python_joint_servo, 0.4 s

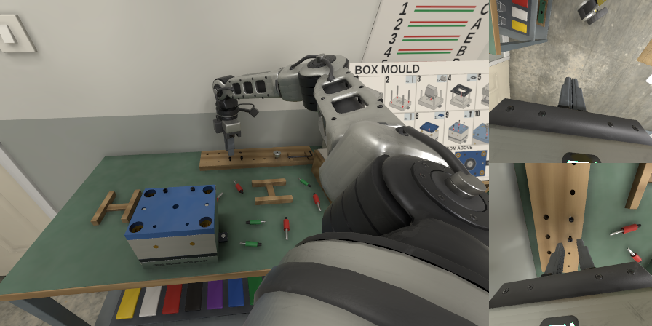R joints 105 62 -123 62 -74 77 119, 479 -516 68, -1 0 -100, -84 54 1, 25. L joints 105 67 -81 124 108 -105 105, 336 260 222, 1 0 -100, -71 70 -1, 0. Torso joints 396. Base. Head -54 36. Camera 92 -71 444, 47 -65 -59, -81 -59 0
right.servo_j([1.840, 1.086, -2.152, 1.088, -1.295, 1.340, 2.074])
right.gripper.move(0.025)
left.servo_j([1.840, 1.171, -1.419, 2.162, 1.883, -1.833, 1.834])
left.gripper.move(0.000)
torso.move(0.396)
base.move(0.000, 0.000, 0.000)
head.move(-0.942, 0.636)

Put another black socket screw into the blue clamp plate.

right.servo_j([1.825, 1.083, -2.151, 1.085, -1.295, 1.321, 2.071])
left.servo_j([1.840, 1.170, -1.420, 2.161, 1.883, -1.834, 1.834])
left.gripper.move(0.005)
